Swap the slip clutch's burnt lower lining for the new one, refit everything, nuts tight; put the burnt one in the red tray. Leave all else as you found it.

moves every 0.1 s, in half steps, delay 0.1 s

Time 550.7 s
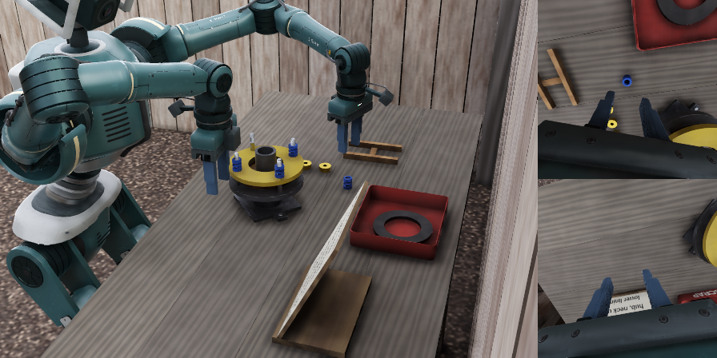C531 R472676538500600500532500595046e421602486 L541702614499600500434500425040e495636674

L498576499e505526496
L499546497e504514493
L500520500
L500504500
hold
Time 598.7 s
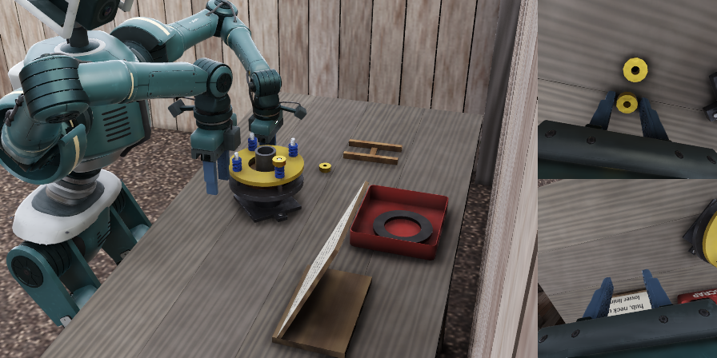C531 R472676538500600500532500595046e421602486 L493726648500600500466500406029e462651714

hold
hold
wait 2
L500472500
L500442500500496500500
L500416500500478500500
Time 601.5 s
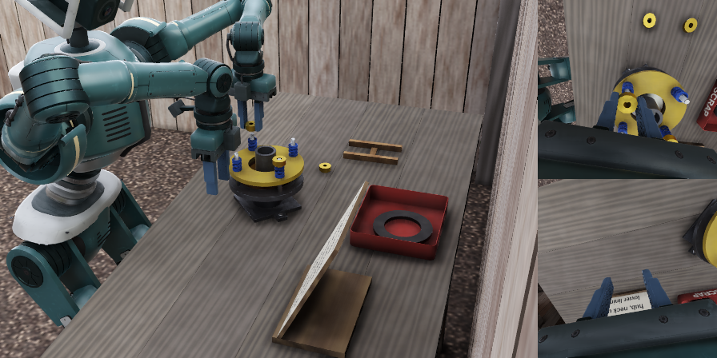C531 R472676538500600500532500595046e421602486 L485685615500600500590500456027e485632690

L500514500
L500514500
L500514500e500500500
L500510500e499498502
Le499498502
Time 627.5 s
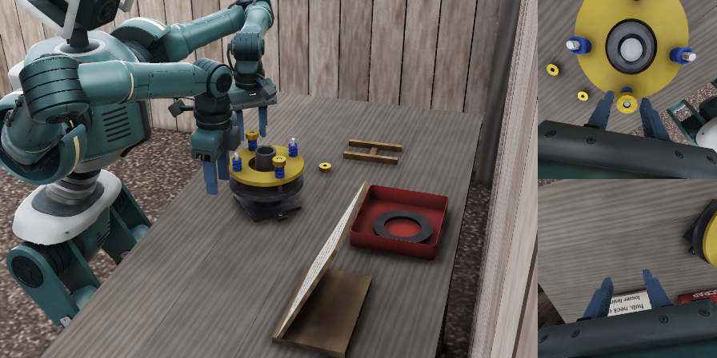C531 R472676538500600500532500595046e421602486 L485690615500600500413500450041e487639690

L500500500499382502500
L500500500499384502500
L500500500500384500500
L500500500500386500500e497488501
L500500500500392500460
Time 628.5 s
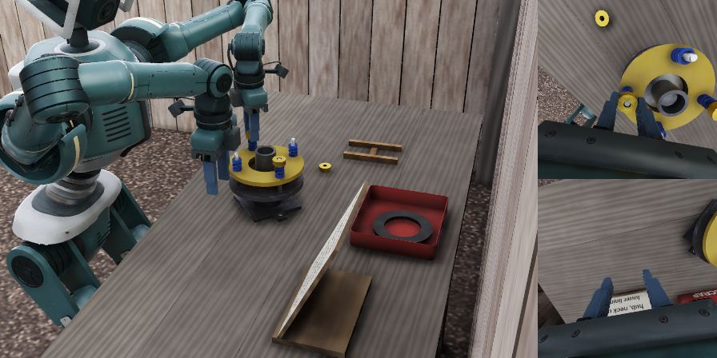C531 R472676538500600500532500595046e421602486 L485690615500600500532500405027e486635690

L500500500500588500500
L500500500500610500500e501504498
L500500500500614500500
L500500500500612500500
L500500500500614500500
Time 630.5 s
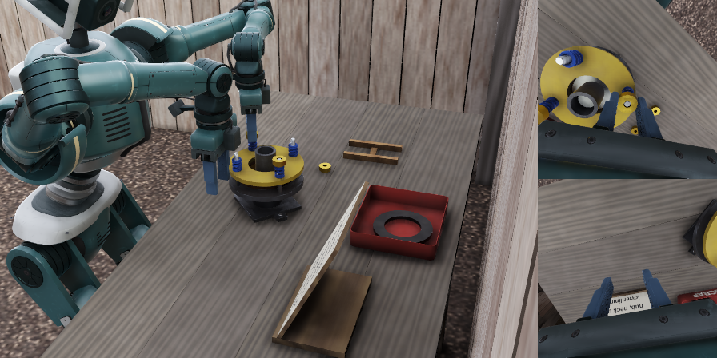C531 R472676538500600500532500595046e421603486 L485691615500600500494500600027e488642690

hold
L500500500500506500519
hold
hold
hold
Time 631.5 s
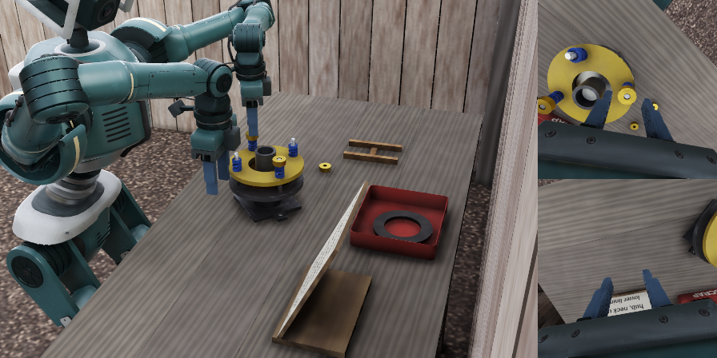C531 R472676538500600500532500595046e421603486 L486684615500600500487500599046e487640690

L587484543500398500500e479494525
L590494542500396500500e484502521
L591498543500396500500e488502514
L593502544500396500500
L588510544500396500500
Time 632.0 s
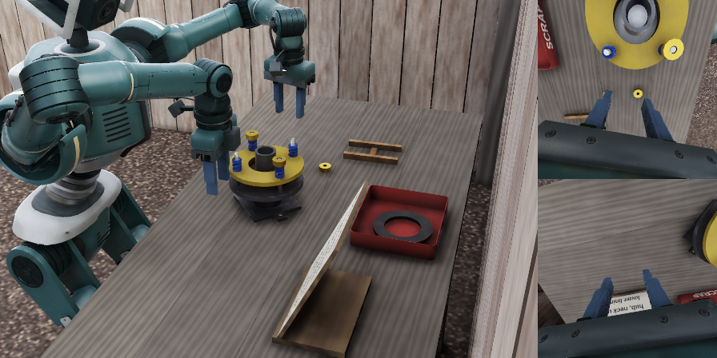C531 R472676538500600500532500595046e421603486 L509681626499600500412500548046e483639696

L583522541501396498500
L569546533501396498500
L551572524501396498500
L530590513501398498500e502522501
L511598505500398500500e503524499
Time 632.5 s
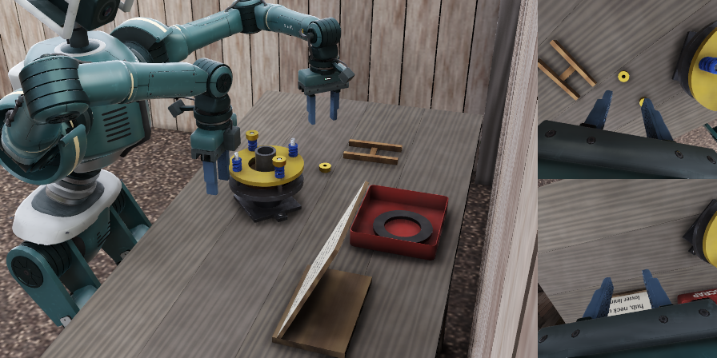C531 R472676538500600500532500595046e421602486 L528696635500600500415500447046e483644696

L503600499500398500500e503528499
L498596499500404500500e503528499
L498578499499438497500e504522498
L500554500499476497500e501514498
L500528500500494500500
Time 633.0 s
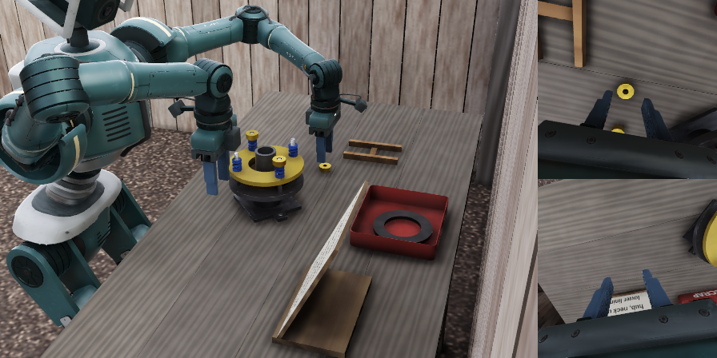C531 R472676538500600500532500595046e421602486 L528717635500600500465500406046e484650695

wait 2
L498500499
L500502500
L502514501
L504528505
L502530504
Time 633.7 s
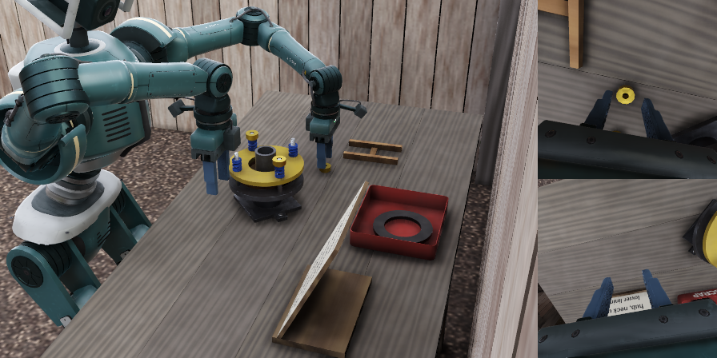C531 R472676538500600500532500595046e421602486 L528721635500600500466500406046e484651695

L502524501
L500512500
hold
hold
L500500500500500500460
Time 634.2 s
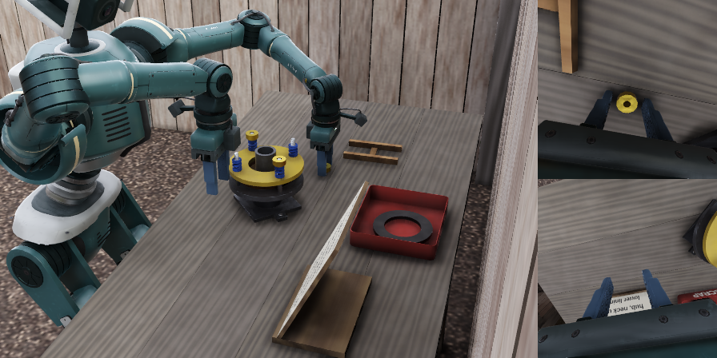C531 R472676538500600500532500595046e421602486 L529726636500600500466500406046e485653695

L500500500500500500460
L500500500500500500460
L500500500500500500467
hold
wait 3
L500472500
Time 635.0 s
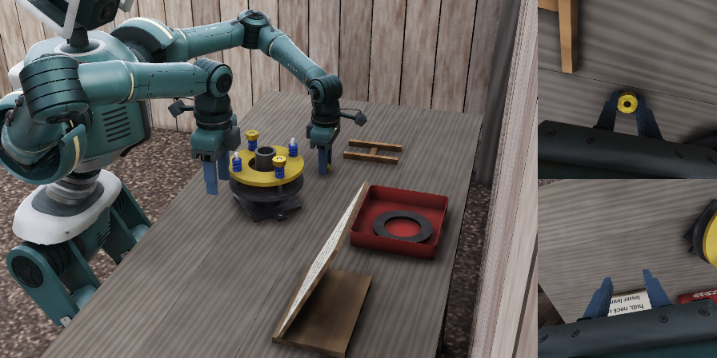C531 R472676538500600500532500595046e421602486 L529726636500600500466500406027e485653695

L500440500500496500500
L500412500500476500500
L500400500500454500500
L500396500500436500500
L498394499500428500500e498464499
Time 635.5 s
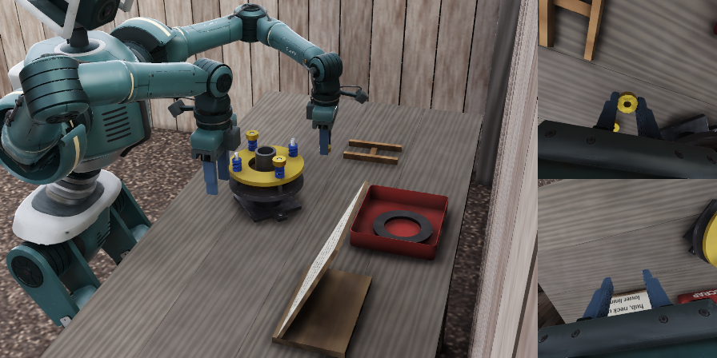C531 R472676538500600500532500595046e421602486 L529709636500600500483500401027e483648696

L496396492500424500500e502462494
L488402482500424500500e506464487
L471422460501424503500e510466481
L455444437501424503500e520474470
L446470422500424500500e523480465
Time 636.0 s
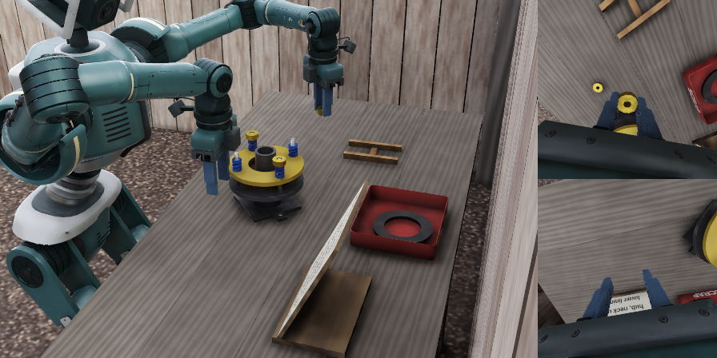C531 R472676538500600500532500595046e421603486 L526683632500600499550499413027e484639694

L442492417500424500500e525480459
L442506417499426502500e525482454
L446512422499430502500
L461522446499448502500
L480530472500470500500
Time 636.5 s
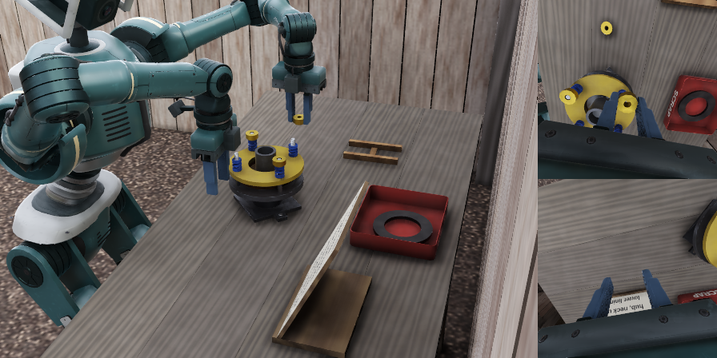C531 R472676538500600500532500595046e421602486 L511680610500600500593500464027e491634683

L494522491500486500500
hold
hold
hold
L502506501
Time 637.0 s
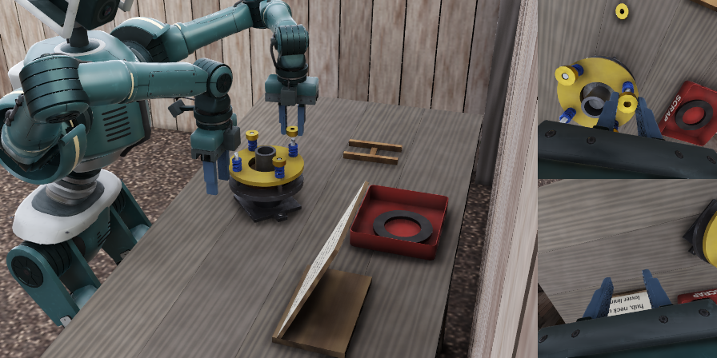C531 R472676538500600500532500595046e421602486 L508684607500600500597500477027e492634680

L502512501
L500514500
L500512500
L500514500
L500516500
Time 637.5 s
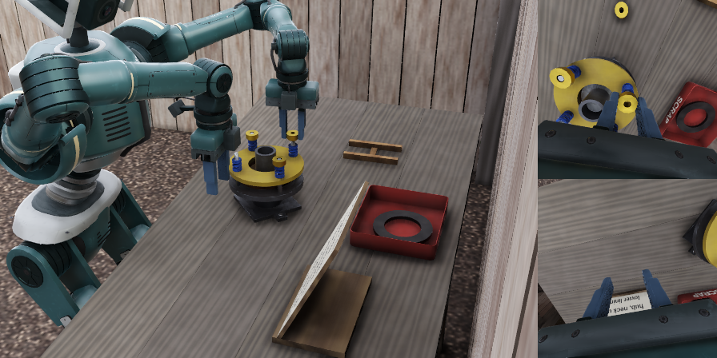C531 R472676538500600500532500595046e421602486 L508687607500600500597500477027e492636680

L500510500
hold
hold
hold
L500502500498546499500
L500502500498594499500
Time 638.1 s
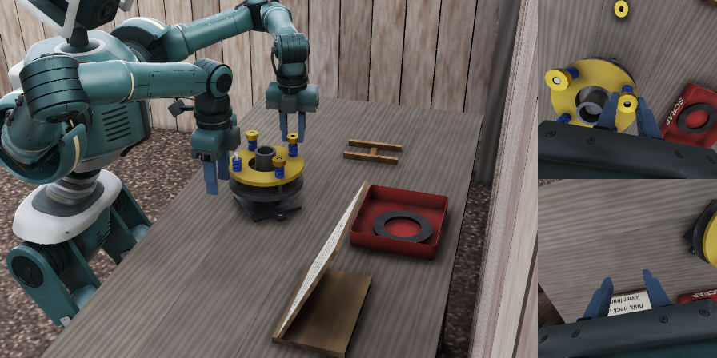C531 R472676538500600500532500595046e421602486 L508689607500600500597500477027e492636680

L500502500500614500500e500504500
L500502500500614500500
L500502500500614500500
L500502500500614500500
L500502500500614500500
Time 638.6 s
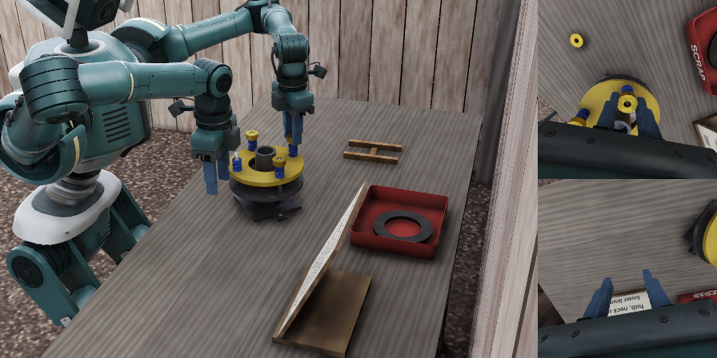C531 R472676538500600500532500595046e420603486 L508689607500600500537500407027e493638681

L500502500500616500500e501504498
L500502500500616500500
L500502500500614500500
L500502500500614500500
L500502500500614500500e500500500
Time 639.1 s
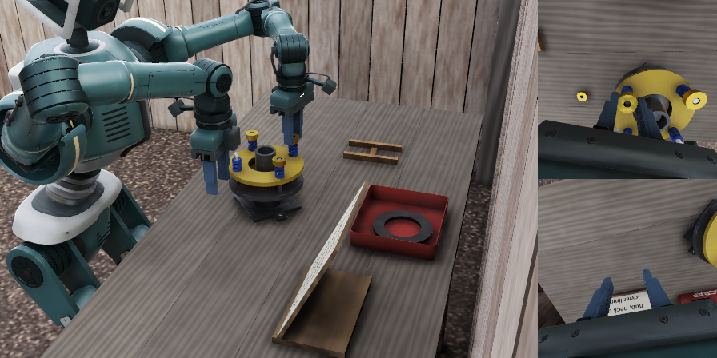C531 R472676538500600500532500595046e420603486 L508689607500600500437500423027e493640681

L500502500500614500500
L500502500500614500500
L500502500500616500500
L500502500500614500500
L500502500500614500500
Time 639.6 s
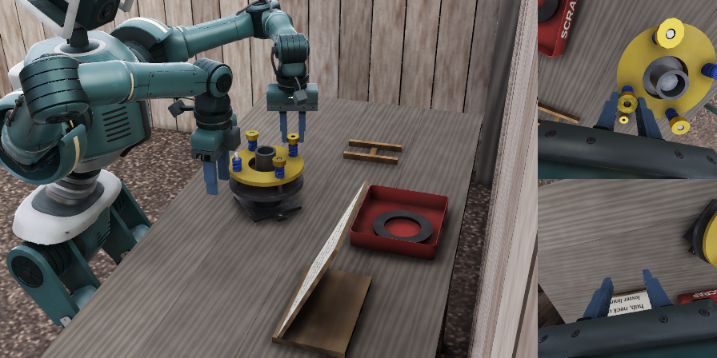C531 R472676538500600500532500595046e421602486 L508689607500600500401500517027e493642680

L500502500500614500500e500502500
L500502500500614500500
L500502500500614500500
L500502500500614500500
L500502500500616500500
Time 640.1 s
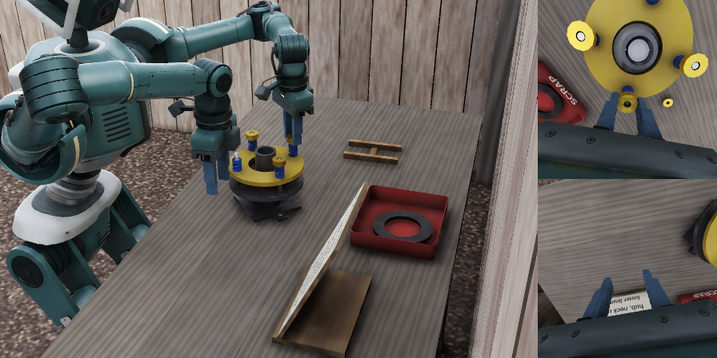C531 R472676538500600500532500595046e421603486 L508689607500600500466500594027e493643680

L500502500500616500500e500500500
L500502500500614500500
L500502500500614500500
L500502500500608500500
L500502500500568500500
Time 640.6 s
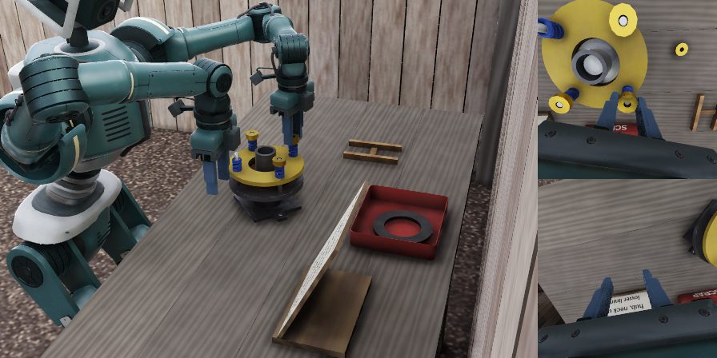C531 R472676538500600500532500595046e421602486 L508689607500600500566500576027e494644680

hold
hold
hold
L500502500500500500514
hold
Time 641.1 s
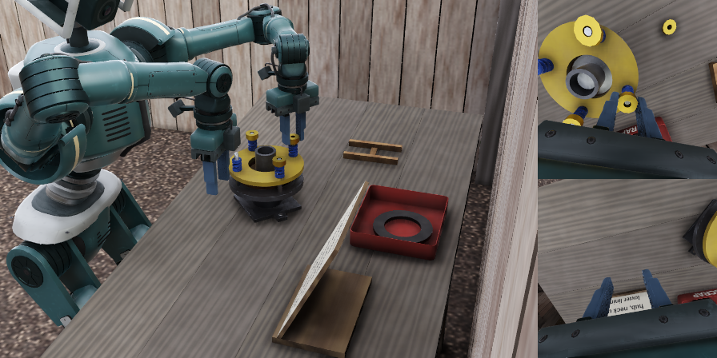C531 R472676538500600500532500595046e421602486 L508689607500600500585500553027e494645680

hold
hold
hold
hold
L500498500500474500500
L500498500500430500500
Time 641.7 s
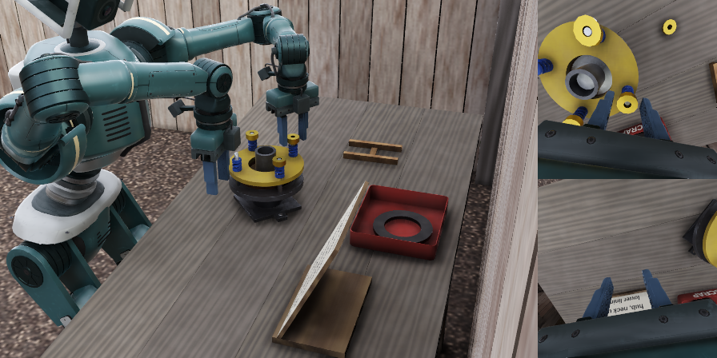C531 R472676538500600500532500595046e421602486 L508690607500600500584500554041e494645680

L500500500500398500500e498488503
L500500500500388500500
L500500500500386500500
L500500500500386500500
L500500500500384500500
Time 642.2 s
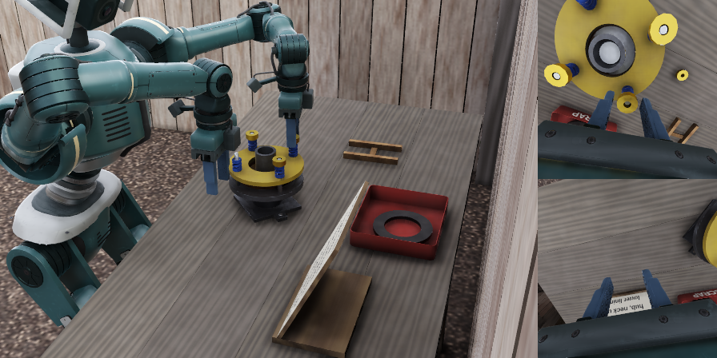C531 R472676538500600500532500595046e421602486 L508690607500600500505500600041e493643680

L500500500500386500500
L500500500500386500500e498490503
L500500500500386500500
L500500500500386500500
L500500500500386500500
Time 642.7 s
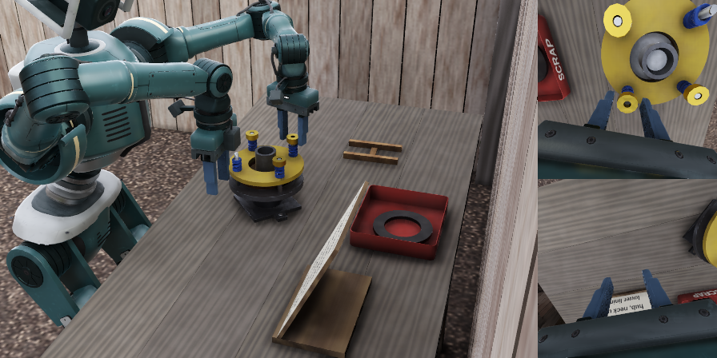C531 R472676538500600500532500595046e421602486 L508690607500600500415500553041e493642680

L500500500500386500500
L500500500500386500500e498490503
L500500500500386500500
L500498500500384500500
L500500500500386500500
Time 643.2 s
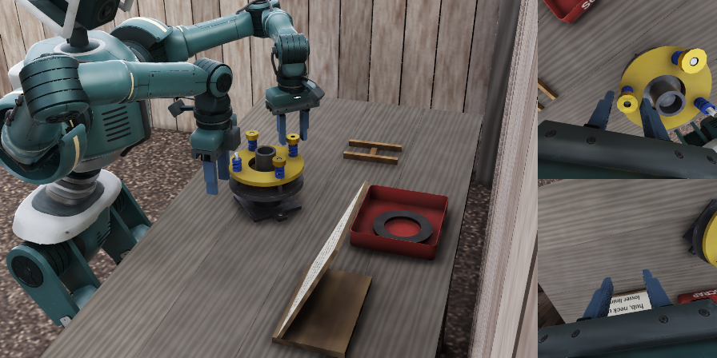C531 R472676538500600500532500595046e421602486 L508689607500600500412500452041e493641681

L500500500500386500500
L500500500500386500500e498488499
L500500500500386500500
L500500500500386500500
L498500499500386500500
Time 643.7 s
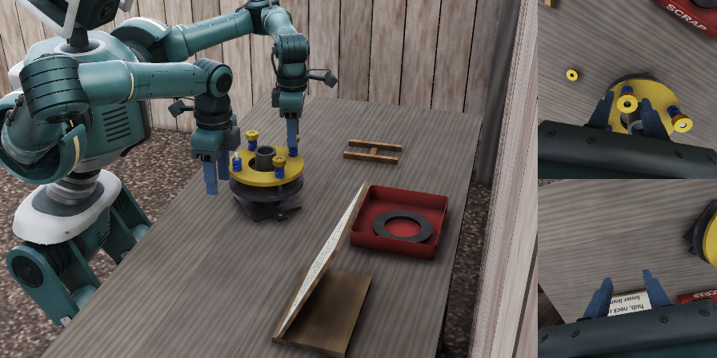C531 R472676538500600500532500595046e421602486 L508689607500600500498500400041e493639681

L500500500500386500500
L500500500500386500500e498490499
L500500500500386500500
L500498500500386500500
L500500500500410500482
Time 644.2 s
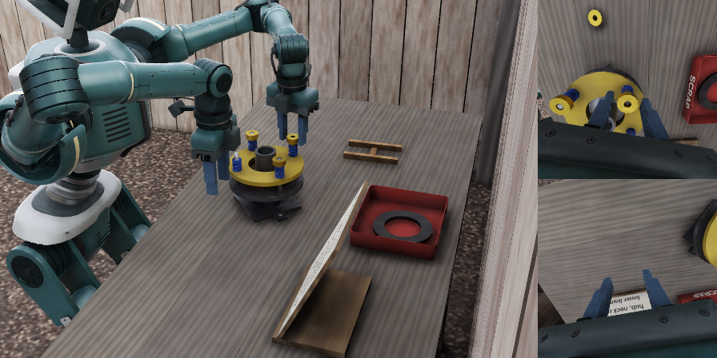C531 R472676538500600500532500595046e421603486 L508689607500600500586500449041e492637681

L500500500500456500500
hold
hold
hold
hold
L500500500500526500493
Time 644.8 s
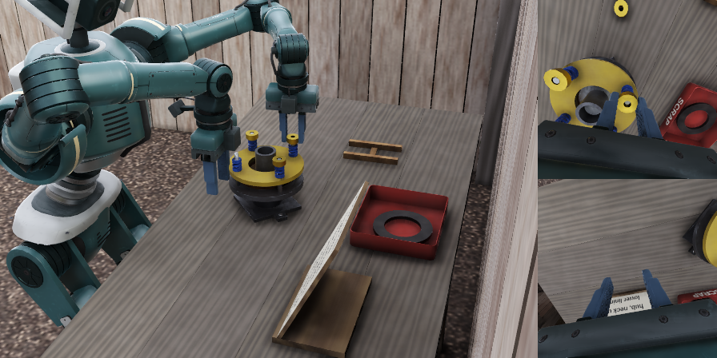C531 R472676538500600500532500595046e421603486 L508689607500600500597500477027e492637681

L500500500500570500504
L500500500500602500500e500500500
L500500500500612500500
L500500500500614500500
L500500500500616500500
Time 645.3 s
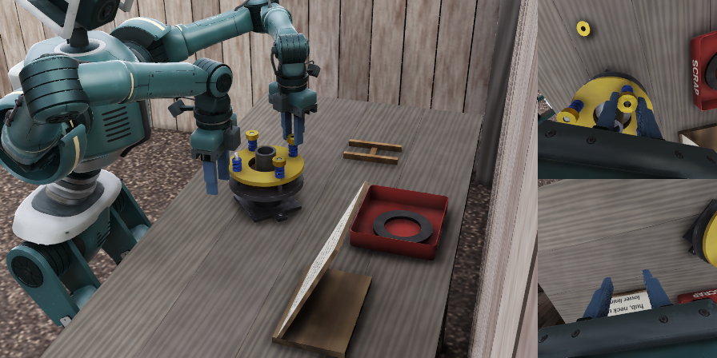C531 R472676538500600500532500595046e421602486 L508689607500600500546500411027e493638681

L500500500500614500500
L500500500500614500500
L500500500500616500500e501502498
L500500500500614500500
L500500500500614500500
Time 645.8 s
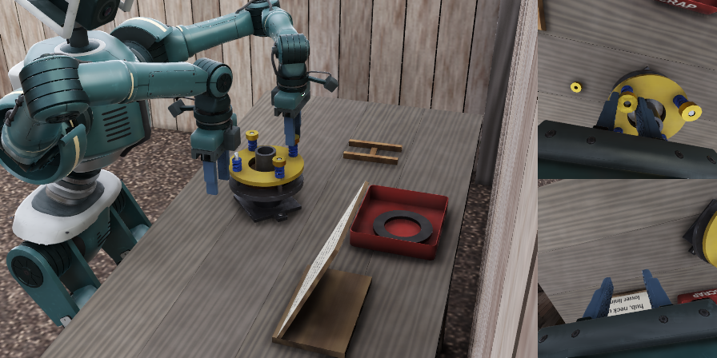C531 R472676538500600500532500595046e421602486 L508690607499600500454499411027e493640681

L500500500500614500500
L500500500498614499500e499500502
L500500500498614499500
L500500500500614500500
L500500500500616500500
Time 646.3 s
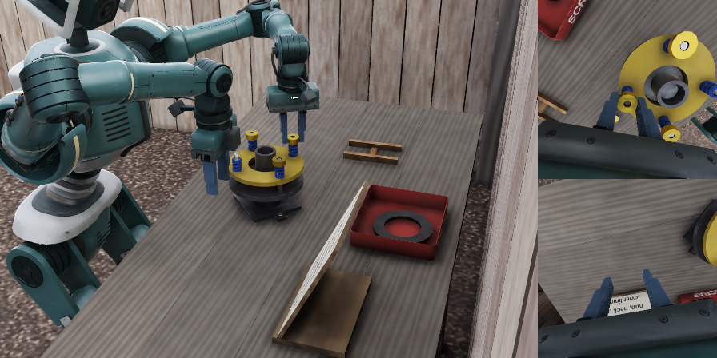C531 R472676538500600500532500595046e421602486 L508690607499600500400499495027e493641681

L498500499498616499500
L498500499498614499500
L498500499500614500500e501504498
L498500499498614499500
L498500499498616499500
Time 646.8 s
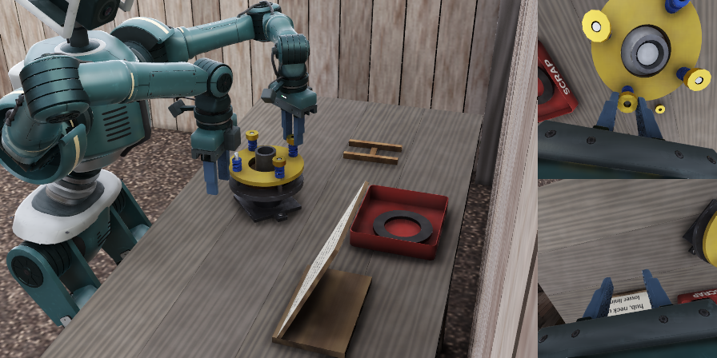C531 R472676538500600500532500595046e421602486 L508690607500600500447500585027e493643680

L498500499500616500500e500500500
L498500499500614500500
L498500499500614500500
L498500499500616500500
L498500499500616500500
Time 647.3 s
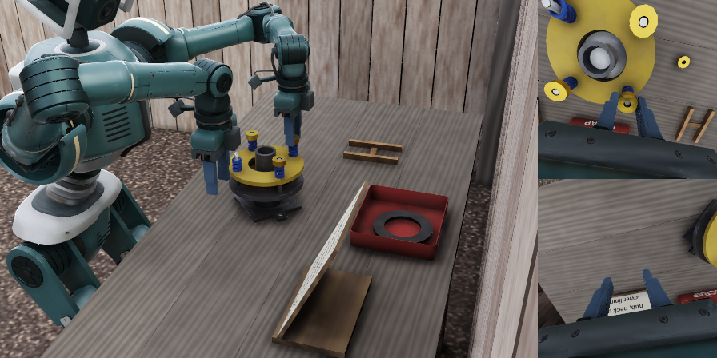C531 R472676538500600500532500595046e421602486 L508690607500600500548500588027e494644680

L500500500500588500500
L500500500498544499500
hold
hold
L498500499500500500514
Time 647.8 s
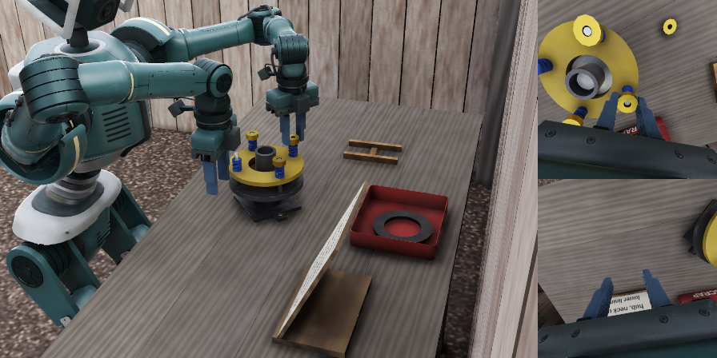C531 R472676538500600500532500595046e421602486 L508690607500600500585500553027e494646680

Le499492502
hold
hold
L502500501500492500500
L502500501500452500500
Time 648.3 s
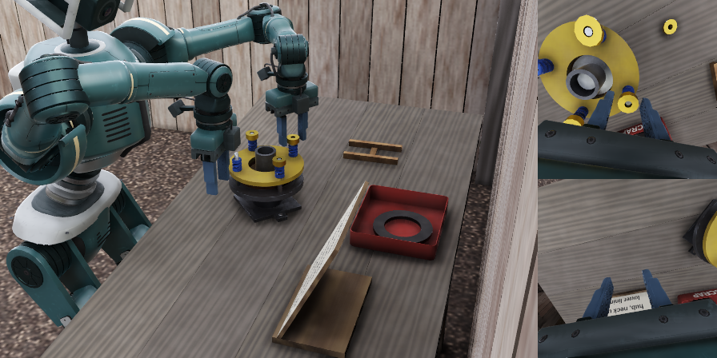C531 R472676538500600500532500595046e420603486 L508690607500600500585500553041e494645680

L500500500500410500500
L500500500500390500500
L500500500500386500500
L500500500500386500500e499492502
L500500500500386500500
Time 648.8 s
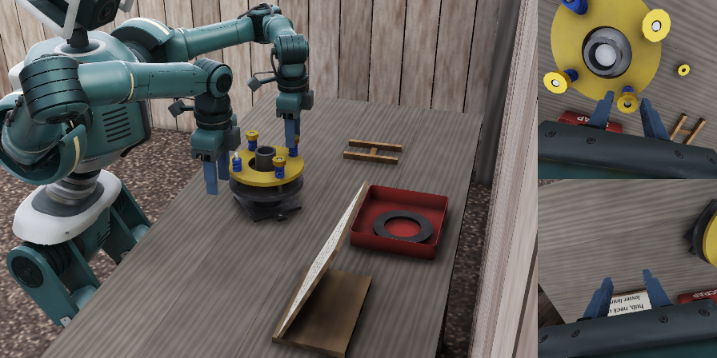C531 R472676538500600500532500595046e420602486 L508690607500600500505500600041e494644680

L500500500500386500500
L500500500499386502500
L500500500499386502500e498492503
L500500500500386500500
L500500500500386500500
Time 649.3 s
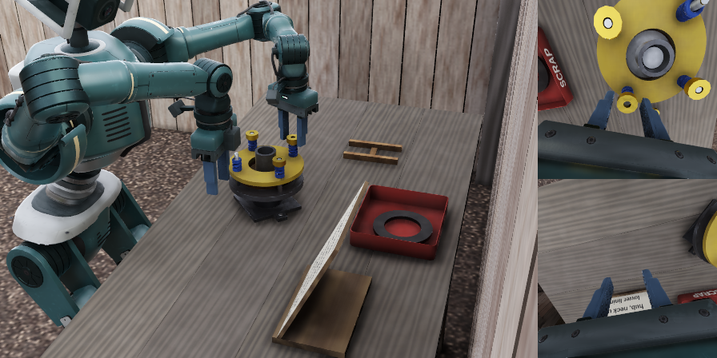C531 R472676538500600500532500595046e421602486 L508690607499600500421500562041e493643680

L500500500500386500500
L500500500500386500500e498490503
L500500500500386500500
L500500500500386500500
L500500500500386500500
